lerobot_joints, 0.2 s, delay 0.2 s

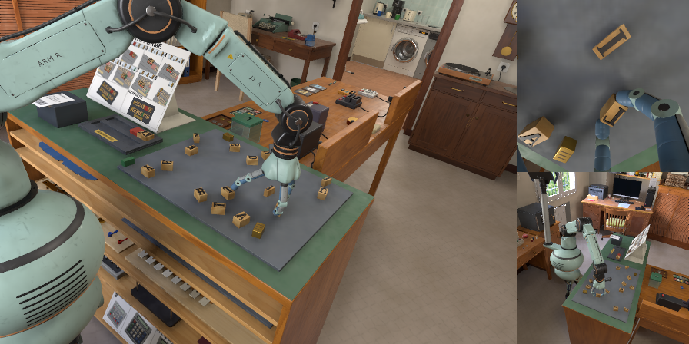R joints 129 57 75 8 53 28, -419 -478 891, 0 0 -100, -95 -30 0, 93, tips 0 -111 126, 23 14 147, -23 13 147. Torso joints 276. Base. Camera -731 181 1412, 42 -75 -51, -81 -56 14
{"j1.pos": 129.4, "j2.pos": 57.3, "j3.pos": 74.6, "j4.pos": 7.6, "j5.pos": 53.1, "j6.pos": 28.4, "grip.pos": 66, "thumb_x.pos": 0.0, "thumb_y.pos": -111.4, "thumb_z.pos": 126.2, "index_x.pos": 22.5, "index_y.pos": 13.8, "index_z.pos": 147.4, "middle_x.pos": -23.2, "middle_y.pos": 12.8, "middle_z.pos": 146.9, "t1.pos": 275.8, "forward.pos": 0.0, "left.pos": 0.0, "turn_left.pos": 0.0}

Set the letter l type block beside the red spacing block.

{"j1.pos": 127.8, "j2.pos": 51.5, "j3.pos": 78.8, "j4.pos": 7.6, "j5.pos": 54.6, "j6.pos": 30.4, "grip.pos": 55, "thumb_x.pos": 0.0, "thumb_y.pos": -111.3, "thumb_z.pos": 126.2, "index_x.pos": 14.8, "index_y.pos": 13.2, "index_z.pos": 145.1, "middle_x.pos": -15.2, "middle_y.pos": 12.3, "middle_z.pos": 144.8, "t1.pos": 275.8, "forward.pos": 0.0, "left.pos": 0.0, "turn_left.pos": 0.0}
